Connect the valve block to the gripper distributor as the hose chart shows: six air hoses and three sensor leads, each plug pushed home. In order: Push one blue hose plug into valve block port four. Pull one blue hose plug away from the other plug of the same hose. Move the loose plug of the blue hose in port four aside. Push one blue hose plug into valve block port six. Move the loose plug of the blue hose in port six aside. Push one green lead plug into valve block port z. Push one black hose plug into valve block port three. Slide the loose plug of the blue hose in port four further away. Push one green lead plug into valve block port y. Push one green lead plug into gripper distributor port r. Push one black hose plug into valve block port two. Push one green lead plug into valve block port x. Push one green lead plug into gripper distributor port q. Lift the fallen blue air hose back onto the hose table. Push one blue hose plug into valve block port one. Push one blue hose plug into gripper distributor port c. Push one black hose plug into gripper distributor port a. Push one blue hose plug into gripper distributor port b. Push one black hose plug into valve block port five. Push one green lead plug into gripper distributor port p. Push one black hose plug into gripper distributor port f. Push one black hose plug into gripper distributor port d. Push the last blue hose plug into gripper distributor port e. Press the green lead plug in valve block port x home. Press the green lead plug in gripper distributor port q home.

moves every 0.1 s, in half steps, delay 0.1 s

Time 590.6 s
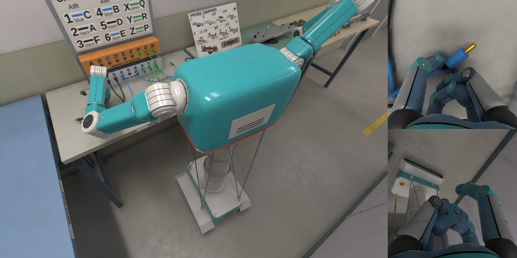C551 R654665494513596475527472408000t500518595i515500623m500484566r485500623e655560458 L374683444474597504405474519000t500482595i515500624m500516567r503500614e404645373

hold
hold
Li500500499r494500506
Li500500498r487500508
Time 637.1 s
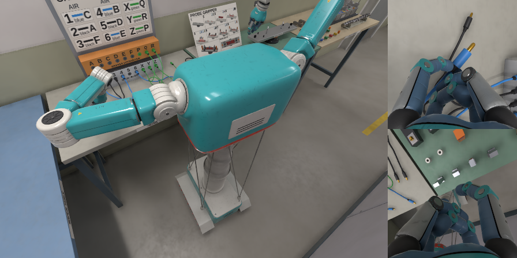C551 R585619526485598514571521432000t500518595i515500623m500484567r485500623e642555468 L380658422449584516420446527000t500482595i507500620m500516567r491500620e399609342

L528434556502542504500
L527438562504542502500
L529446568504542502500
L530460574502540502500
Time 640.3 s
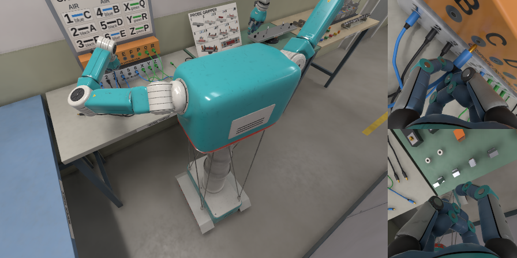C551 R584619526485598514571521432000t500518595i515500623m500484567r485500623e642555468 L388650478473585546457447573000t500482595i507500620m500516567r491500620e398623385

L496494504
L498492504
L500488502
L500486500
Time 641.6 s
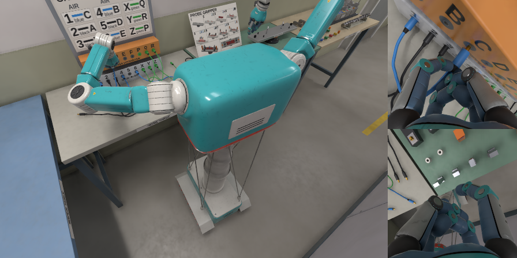C551 R585619526485598514571521432000t500518595i515500623m500484566r485500623e642555468 L387647480473585546457447573000t500482595i507500620m500516567r491500620e398622387

L497498508
L495498514
L493500517
L493498517
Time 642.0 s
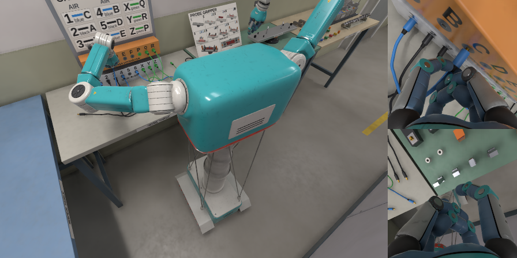C551 R585619526485598514571521432000t500518595i515500623m500484567r485500623e642555468 L387647481473585545456447573000t500482595i507500620m500516567r491500620e398622388

L491496519r513500492
L491496517
L493496515
hold
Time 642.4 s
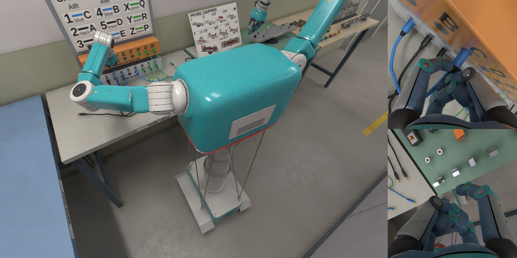C551 R585619525485598514571521432000t500518595i515500623m500484567r485500623e642555468 L386647482473585545456448573000t500482595i508500620m500516567r491500620e399622390

L497496508
L500496502
L504498498
L504498496
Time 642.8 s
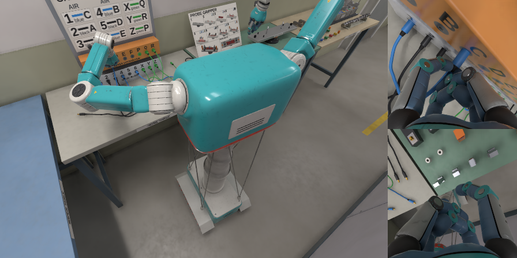C551 R584619526485598514571521432000t500518595i515500623m500484567r485500623e642555468 L386647482473585546457447573000t500482595i508500620m500516567r491500620e398622388

L504498494
hold
Lr513500491
hold
Li502500499r498500498
Li507500500r493500500
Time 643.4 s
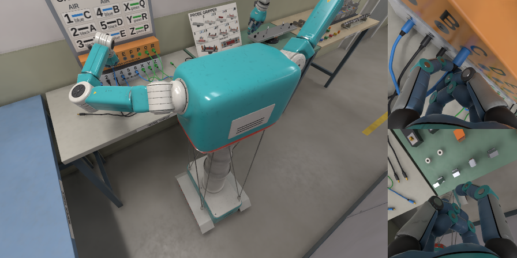C551 R584620526485598514571521432000t500518595i515500623m500484567r485500623e642555468 L386647482473584546457446572000t500482595i508500620m500516567r491500620e398622388

Li507500500r493500500
Li507500499r493500499
Li505500502r496500502
Li502500503r500500503
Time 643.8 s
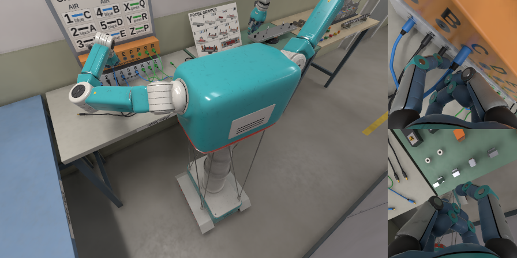C551 R585619526485598514571521432000t500518595i515500623m500484567r485500623e642555468 L387647481473585546457447573000t500482595i514500619m500516567r485500619e398622388

Li499500502r504500502
Li498500502r503500502
hold
hold
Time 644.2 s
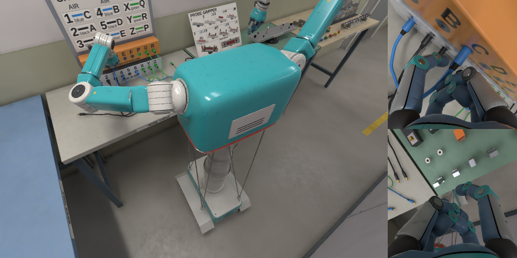C551 R585620526485598514571521432000t500518595i515500623m500484567r485500623e642555468 L387647481473585546457447573000t500482595i515500622m500516567r485500622e398622388

Lr500500501
hold
hold
L506486494
L507472483
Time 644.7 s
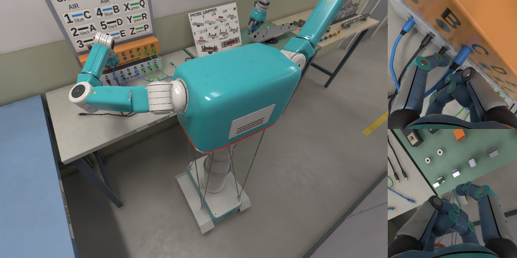C551 R584620526485598514571521432000t500518595i515500623m500484567r485500623e642555468 L387646481473585546457447573000t500482595i515500623m500516567r485500623e398621387

L503454466500492500500
L494444444500482500500
L474456418500466498500
L456478397498452498500
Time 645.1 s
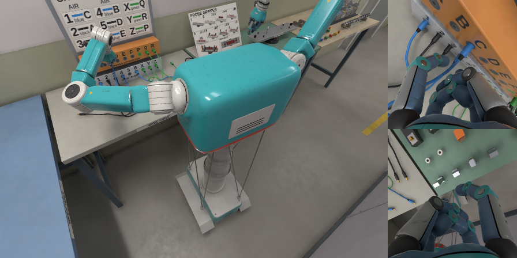C551 R585620526485598514571521432000t500518595i515500623m500484567r485500623e642555468 L385637469467584542447447566000t500482595i515500623m500516567r485500623e395616379

L445494390498446498500
L445508392498446498500
L452536403498446498500
L457566415498446498500
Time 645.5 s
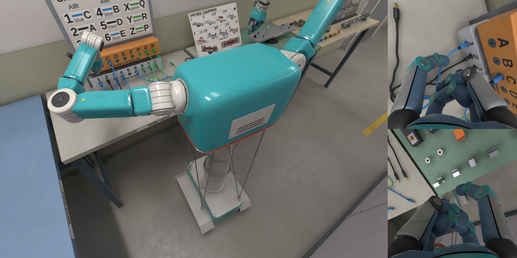C551 R585619526485598514571521432000t500518595i515500623m500484566r485500623e642555468 L375638448455585527427448543000t500482595i515500623m500516567r485500623e394612366

L462586427498446498500
L467596434498448498500
L470598444498454498500
L475594456498460498500
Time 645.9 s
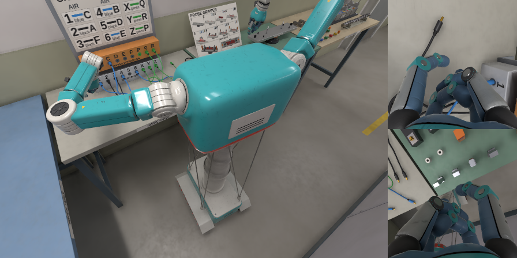C551 R585620526485598514571521432000t500518595i515500623m500484567r485500623e642555468 L367657432450586507415449512000t500482595i515500623m500516567r485500623e396616357

L478584472500474498500
L481570485500488500500
L485552493
L492532499
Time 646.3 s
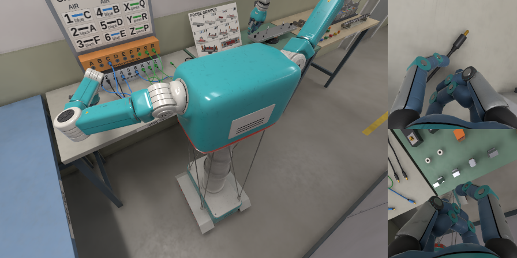C551 R584619526485598514571521432000t500518595i515500623m500484567r485500623e642555468 L361676427450587499413450497000t500482595i515500623m500516567r485500623e398625356

L498514498
hold
hold
L500496500
L498498500
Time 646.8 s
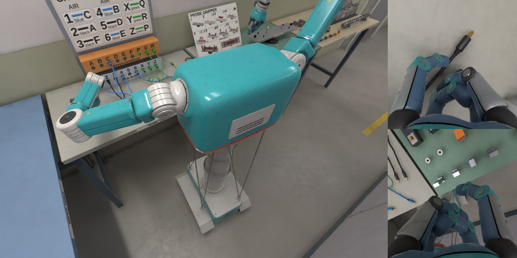C551 R585619526485598514571521432000t500518595i515500623m500484567r485500623e642555468 L361678427450586499414450498000t500482595i515500623m500516567r485500623e398626356

L496502500500498500500
L492504499
L486506499500496500500
L484510499
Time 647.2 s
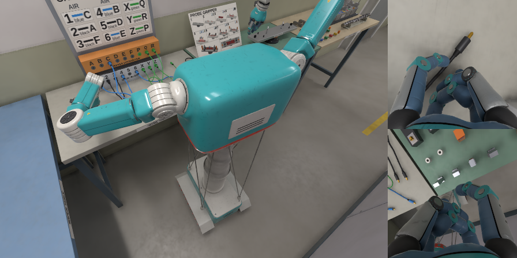C551 R585620526485598514571521432000t500518595i515500623m500484567r485500623e642555468 L360679427450586498414450497000t500482595i515500623m500516567r485500623e398627357

L484512499500496500500
L484512499
L488514499
L490516499
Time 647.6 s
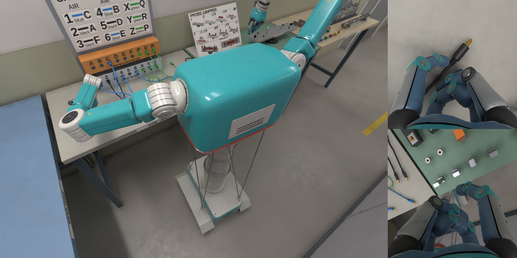C551 R585620526485598514571521432000t500518595i515500623m500484566r485500623e642555468 L356683427450587497414450494000t500482595i515500623m500516567r485500623e398629359

L492514499
L496512498
Li501500501r498500501
Li502500502r496500502
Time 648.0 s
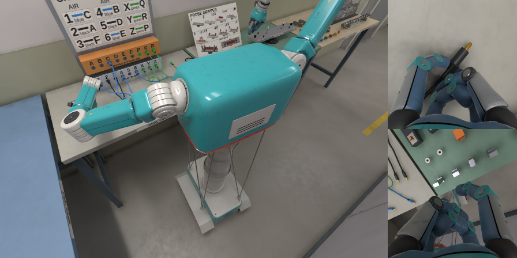C551 R585619526485598514571521432000t500518595i515500623m500484567r485500623e642555468 L354684427449586497414449494000t500482595i514500622m500516567r487500622e398630359

Li504500502r495500502
Li505500503r493500502
Li493500500r507500500
Li490500497r511500496
L498512498
Li497500499r504500498
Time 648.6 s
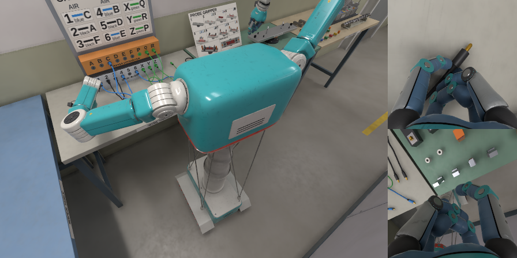C551 R585620526485598514571521432000t500518595i515500623m500484566r485500623e642555468 L354684427449586497414449494000t500482595i509500622m500516567r491500622e398630359

Li500499501r501499500
Li501499501r500499500
Li502499502r500499501
Li504499502r499499501
Li505499503r498499502
Li506499503r496499502
Li507498504r495498503
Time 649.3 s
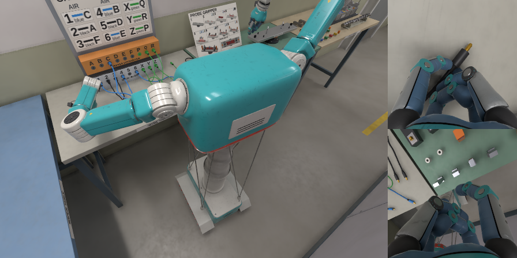C551 R585620526485598514571521432000t500518595i515500623m500484567r485500623e642555468 L354684427449586497414449494000t500482595i509500622m500516566r491500622e398630359

Li508498504r494498503
Li509498504r493498503
Li489500495r511500495
Li486500491r515500491
hold
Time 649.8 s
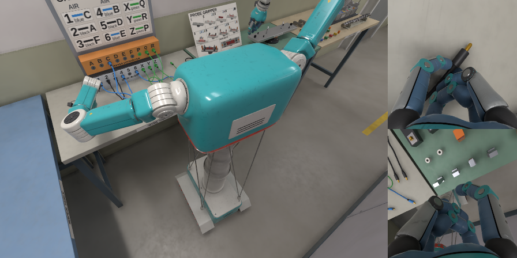C551 R585620526485598514571521432000t500518595i515500623m500484567r485500623e642555468 L354684427449586497414449494000t500482595i510500622m500516567r490500622e398630359

Li487500492r512500492
Li488500493r512500493
hold
Lr511500494
hold
Li489500494
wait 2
L502500496
L504490496500502498500
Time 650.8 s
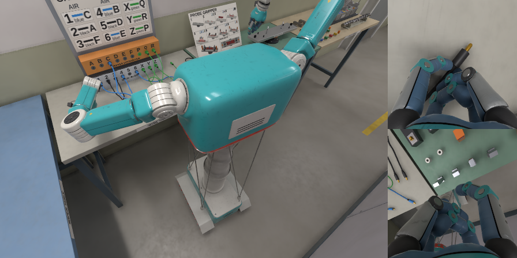C551 R585619526485598514571521432000t500518595i515500623m500484567r485500623e642555468 L354684427449586497414449494000t500482595i509500621m500516567r492500621e398630359

L508472495500516498500
L513454493500532500500i488500493
L519446492502540502500
L524444496502544502500i487500492
